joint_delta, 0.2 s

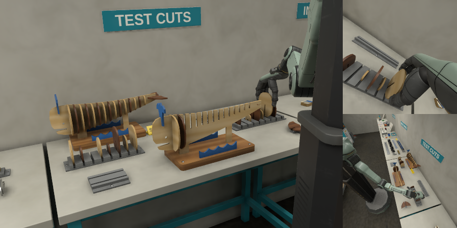R joints 14 39 64 24 -69 -37, 808 -87 907, 6 3 -100, 93 36 7, 79, tips 19 6 149, 28 111 150, 5 98 149, -16 101 146. Torso joints 669. Base. Camera -574 341 1307, 95 2 -31, 1 -100 -5

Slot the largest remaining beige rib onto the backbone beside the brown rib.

R495499562489445530485t503526499i499477500m500500500r500500500
